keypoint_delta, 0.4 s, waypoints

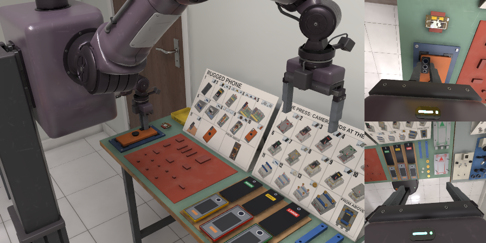R 254 385 723, 0 100 0, 57 0 -82, 110. L -217 803 1495, 0 100 0, 57 0 -82, 21. Base. Camera 838, -3 47 88, 100 6 0

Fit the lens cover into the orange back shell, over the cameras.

R500500499 L500510496495500508504500494 B500500500
